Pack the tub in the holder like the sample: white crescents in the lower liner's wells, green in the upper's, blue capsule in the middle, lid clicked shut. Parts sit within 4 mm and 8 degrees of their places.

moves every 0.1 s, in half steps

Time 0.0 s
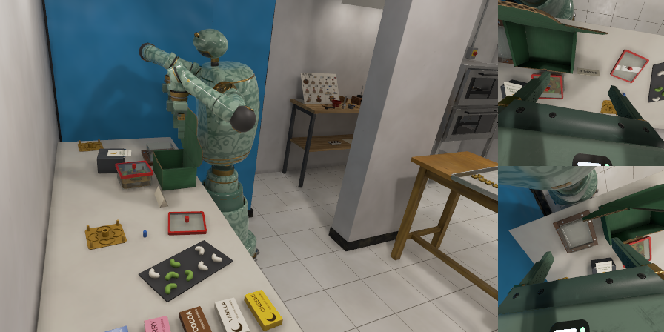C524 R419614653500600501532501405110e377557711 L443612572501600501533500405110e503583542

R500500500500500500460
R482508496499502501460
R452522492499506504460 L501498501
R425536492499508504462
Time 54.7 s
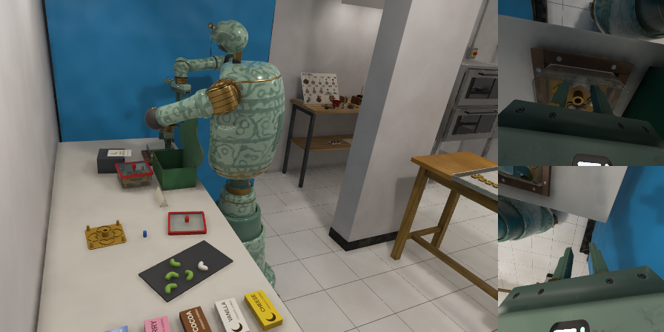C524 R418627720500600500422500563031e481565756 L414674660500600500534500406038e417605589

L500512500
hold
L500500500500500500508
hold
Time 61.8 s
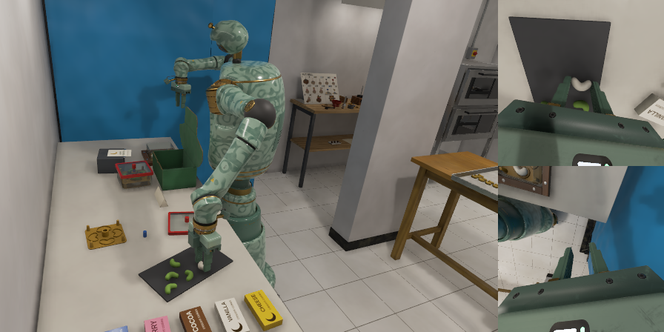C524 R418627720500600500422500563031e481565756 L482676458500600500561500421038e514564490

L500468500
L494434503500504500500
L473426516500518500500e516456515
L447436532500530500500
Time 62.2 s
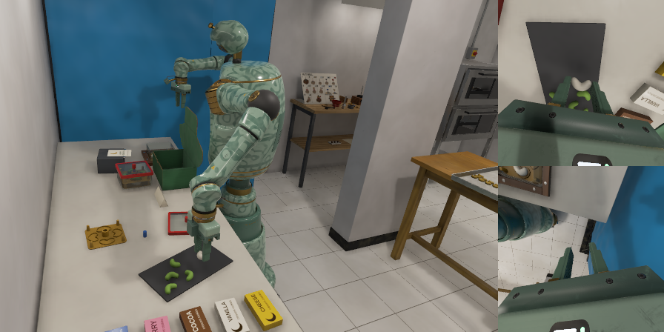C524 R418627720500600500422500563031e481565755 L481667459500600500559500419038e517557493

L429460545500536500500
L418480554500538500500
L415490560500538500500e460498484
L416494564501538499500e461508482
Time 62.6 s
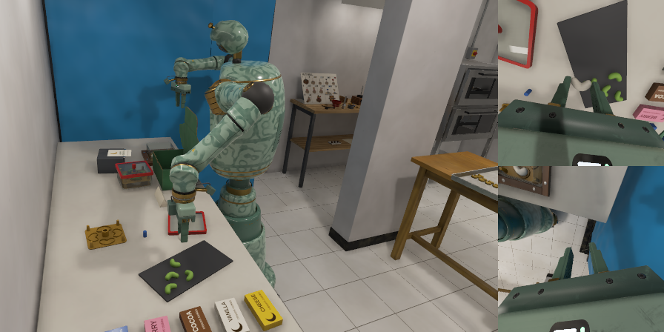C524 R418627720500600500422500563031e481565756 L463659471500600500531500405038e511553491

L421494568500536500500
L424494571500536500500
L428494575501536501500
L427494576501538501500e452520484
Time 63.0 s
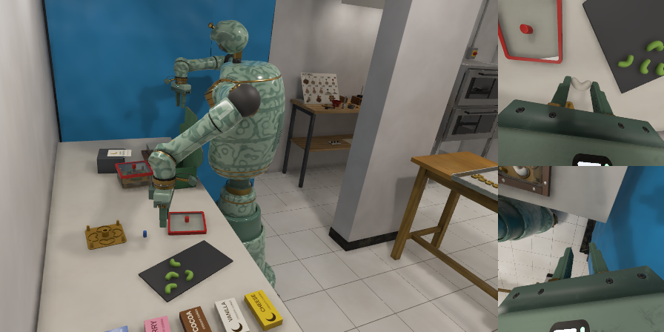C524 R418627720500600500422500563031e481565755 L448658484500600500508500400038e501554487

L429494576500538500500e449526484
L429494576500536500500e442530486
L435494579503536500500
L439494583503536500500
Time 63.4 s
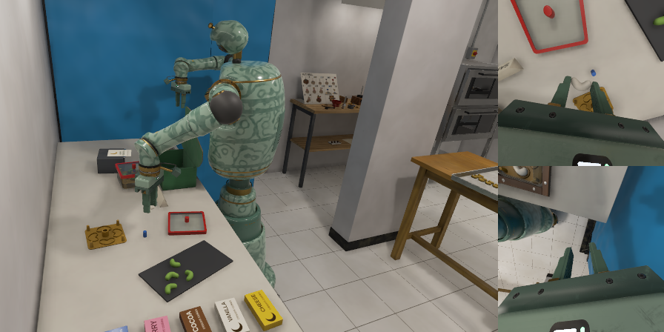C524 R418627720500600500422500563031e481565756 L433656501500600500479500402038e488561484

L442494586500536500500
L445494589500536500500
L448494589501536501500
L449494590501536501500
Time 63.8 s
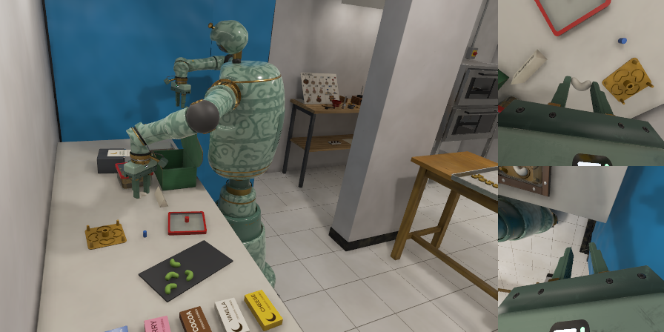C524 R418627720500600500422500563031e481565756 L419655522500600500450500413038e473569484

L452494593500536500500
L457492594500536500500
L459492597501536501500
L464492595501536501500e416538538
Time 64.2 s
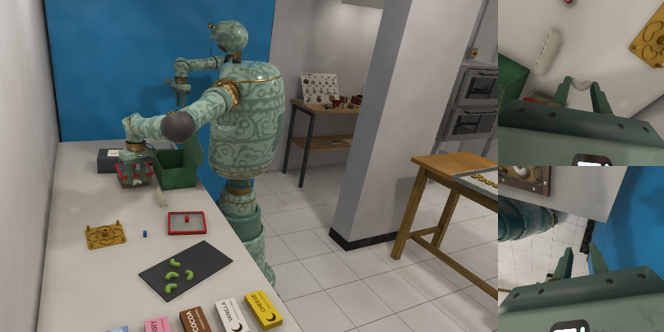C524 R418627720500600500422500563031e481565756 L411653540500600500430500428038e454580489

L468494597500536500500e413534547
L467492598500536500500e412532557
L469494601501536499500e418528560
L474494600503534500500
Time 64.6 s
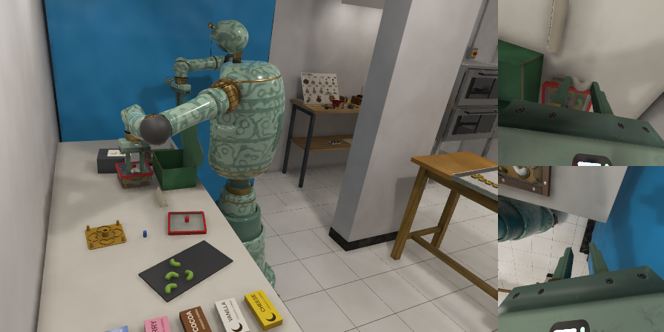C524 R418627720500600500422500563031e481565755 L403652561500600500413500450038e435586501

L479492602501526501500
L482490605501516501500
L484492609500508500500
L484492609
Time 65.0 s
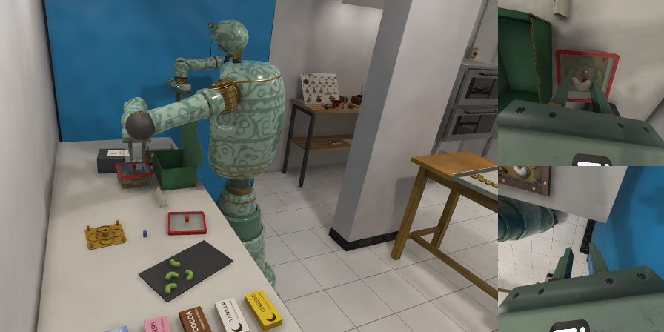C524 R418627720500600500422500563031e481565755 L398650587501600500406501466038e420590518

L489492609
L494492608
L496490608
L501490609
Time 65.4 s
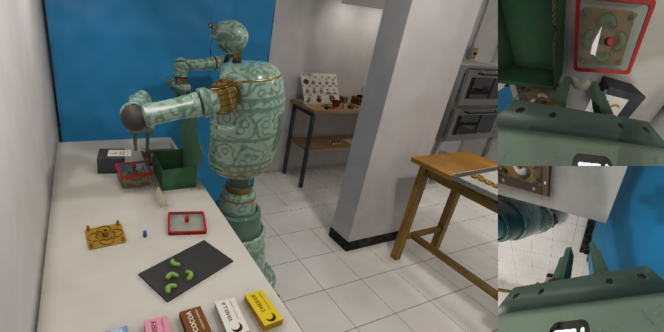C524 R418627720500600500422500563031e481565755 L396649608500600500406500466038e409590540

L502490610
L502492610503500500500
L508492610e495504603
L513492607e502504602
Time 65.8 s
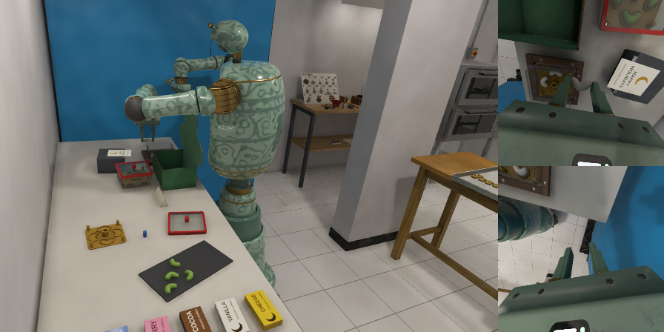C524 R418627720500600500422500563031e481565756 L397647635501600500406501466038e406590563

L516492607e510498602
L516496604e519498601
L519516596
L520540580
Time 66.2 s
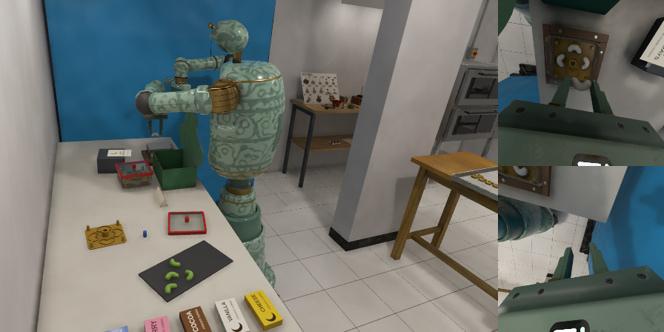C524 R418627720500600500422500563031e481565755 L401648657500600500406500466038e410590586

L512552548
L506552520
L500534503
hold
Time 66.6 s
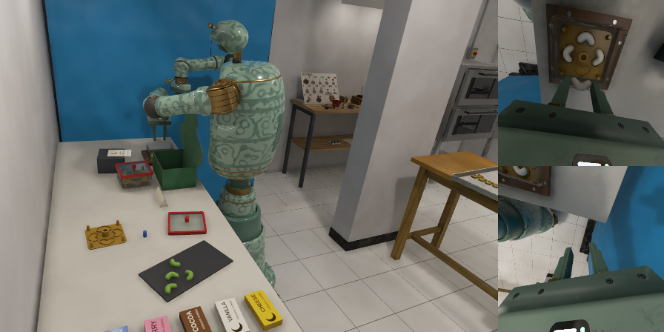C524 R418627720500600500422500563031e481565755 L402657664500600500406500466038e415595593

hold
L501500499
hold
hold
L501516499
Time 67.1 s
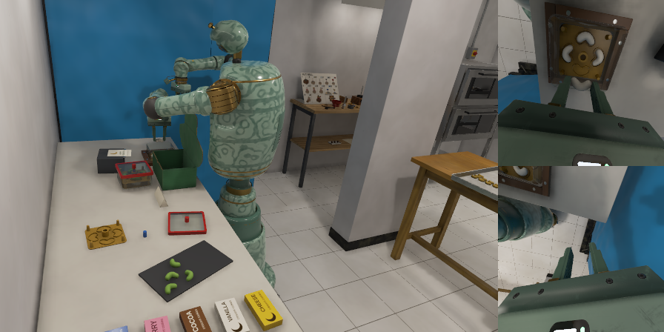C524 R418627720500600500422500563031e481565756 L402658664500600501406500466038e415596593

L501536499
L501554499
L500562500
L501556499
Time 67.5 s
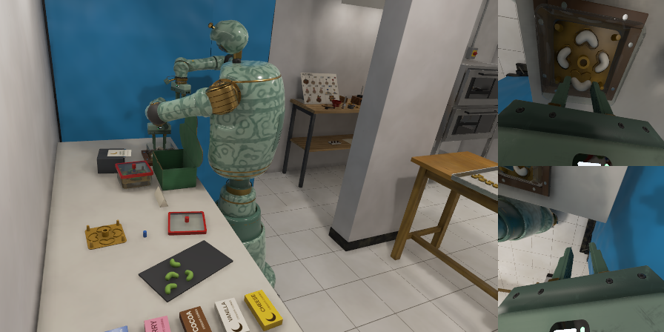C524 R418627720500600500422500563031e481565756 L402670664500600501406501466038e418601594

L503546500
L503528500
L500512500
hold
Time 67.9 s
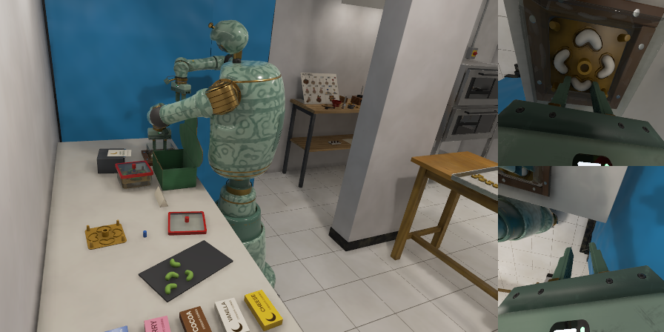C524 R418627720500600500422500563031e481565756 L403675664500600501406500466038e420605595

L499502499500500500508
hold
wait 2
L499502499499498501500
hold
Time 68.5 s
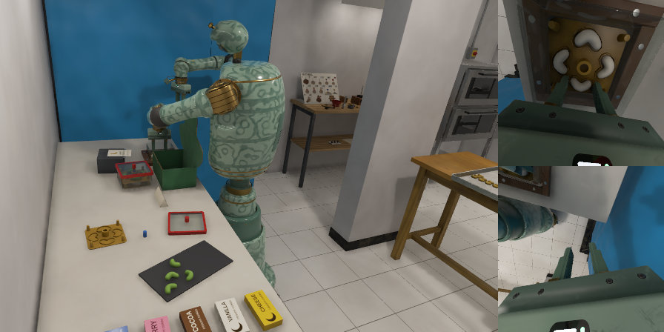C524 R418627720500600500422500563031e481565755 L402675664500600501406501466046e420605595

hold
hold
hold
L501498499
hold
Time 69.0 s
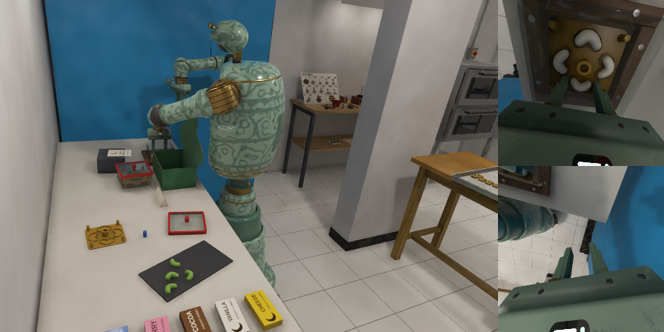C524 R418627720500600500422500563031e481565755 L402675664500600500406500466046e420605595

L501498499
hold
L500498500
hold
L500492500
L501464499
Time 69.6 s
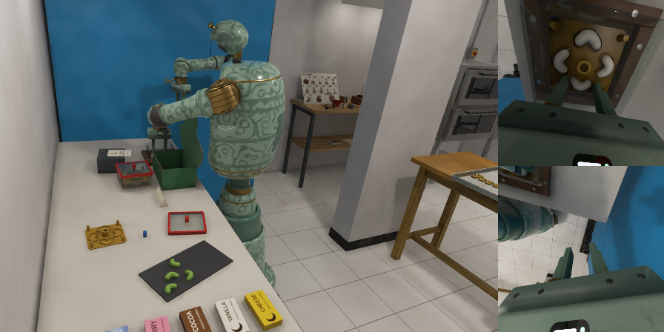C524 R418627720500600500422500563031e481565756 L402674664500600500406500466046e420605595

L501434499
L500410497500496500500
L497400489500490500488
L489410462500482500500
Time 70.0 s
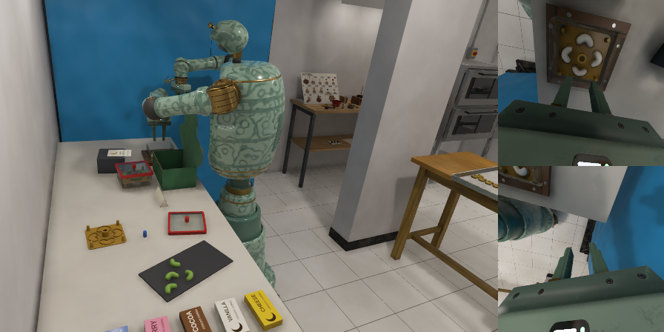C524 R418627720500600499422500563031e481565756 L402654662499600501408500461034e414596591

L483432431500474500500
L480464408501470499500
L478492396500470497500
L480504391499472499500
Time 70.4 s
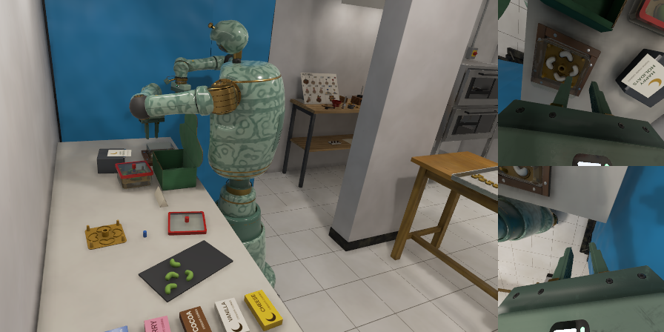C524 R418627720500600500422500563031e481565756 L397648642499600501418500442034e407590572

L484506390499472499500
L488508388499470499500
L489510387499470499500
L491510388499470499500
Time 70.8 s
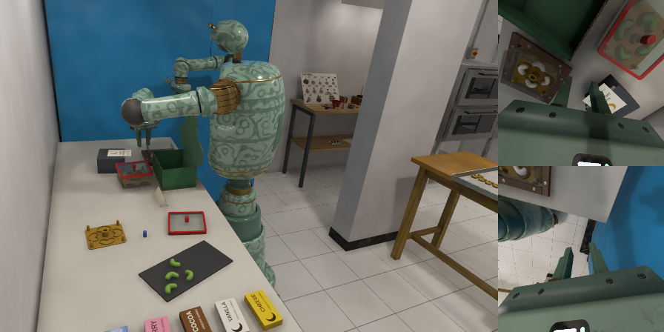C524 R418627720500600499422500563031e481565756 L395650618499600501433500426034e407589550

L494508388499470499500
L495508390499470499500
L498508387497470500500
L502508388497472500500
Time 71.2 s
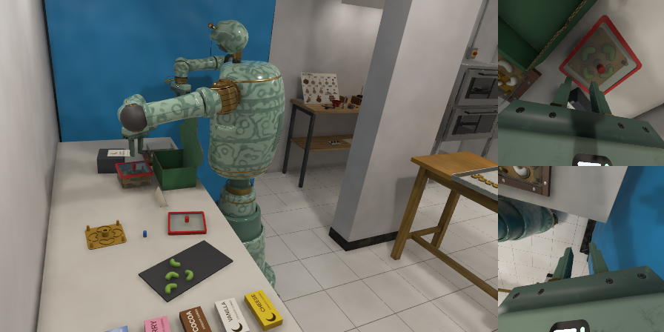C524 R418627720500600499422500563031e481565756 L394651594499600500451500413034e413588528

L502508391500472500500
L502508391500470500500
L505508388499470499500
L508506391499472499500
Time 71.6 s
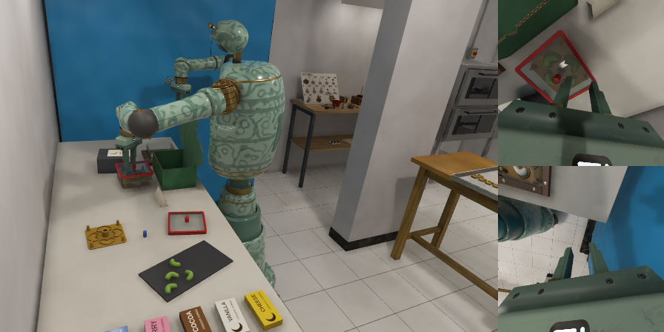C524 R418627720500600500422500563031e481565756 L394653571500600501471500404034e426586509

L508506391499472499500
L509508389500472500500
L509508389499472501500
L509506389497472500500
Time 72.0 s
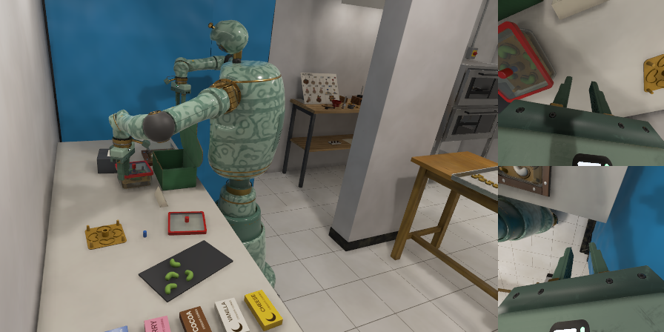C524 R418627720500600500422500563031e481565756 L396655547499600500493500400034e441582496

L509506392499472499500
L509508392500472500500
L509506389500470500500
L509506389500470500500
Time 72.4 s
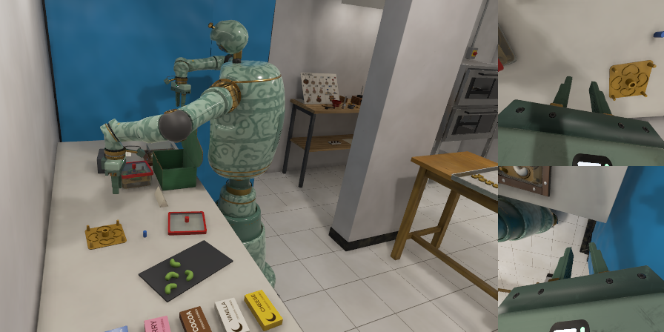C524 R418627720500600500422500563031e481565756 L397656523500600500515500401034e455578488

L508506391500472500500
L506506392499472501500
L506508392499472501500
L505520399499472499500
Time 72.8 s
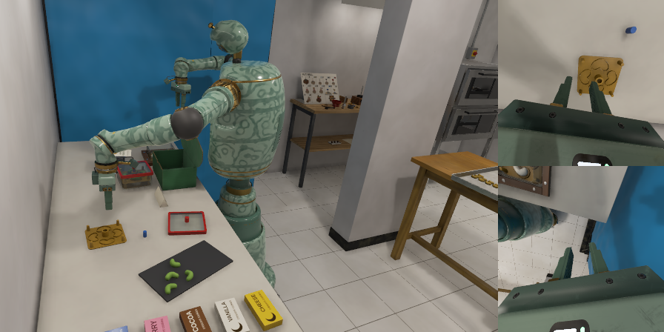C524 R418627720500600500422500563031e481565756 L398659499499600500536500407034e463574486

L503534411499474499500
L500544439500478500500
L501546470499484501500
L500530492499490501500
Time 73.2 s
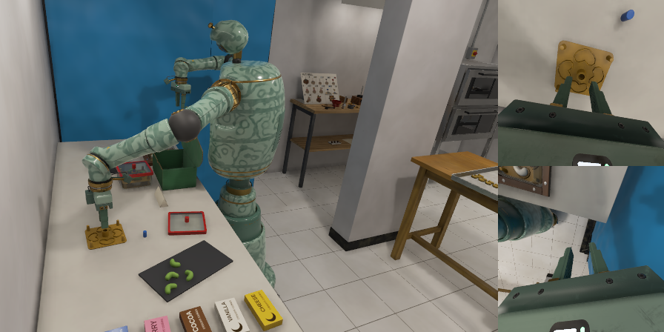C524 R418627720500600500422500563031e481565756 L399668488500600500549500413034e462576486

hold
hold
L501500501
L501502501
L501516501
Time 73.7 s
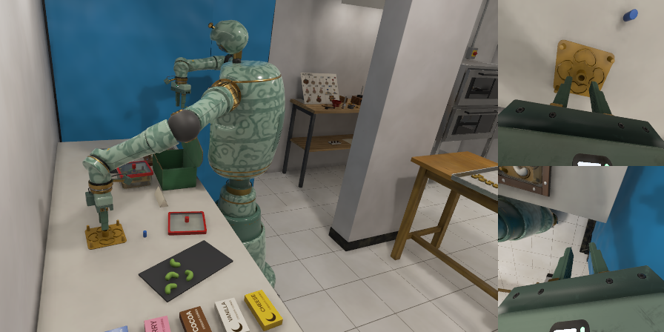C524 R418627720500600500422500563031e481565756 L399668488500600500550500413034e461577486

L503528503
L504530501
L503526500500502500496
L500518500
